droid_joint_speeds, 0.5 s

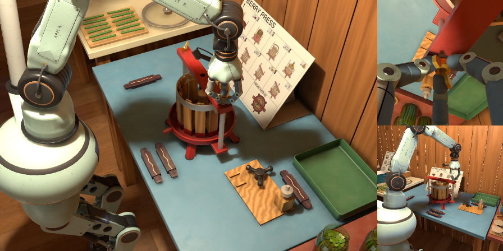R joints 29 13 99 5 60 -32, 406 -219 280, 0 0 -100, 100 3 0, 12, tips 0 -12 146, 14 9 146, -12 8 146. Torso joints 253. Base. Camera -53 -998 1136, 28 62 -73, 91 -42 -1

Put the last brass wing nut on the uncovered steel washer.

[0.00, 0.02, 0.02, 0.00, -0.04, 0.00, 1.00, 0.000, 0.000, 0.000, -0.004, -0.002, -0.002, 0.002, 0.000, 0.000, 0.000, 0.000, 0.000, 0.000]
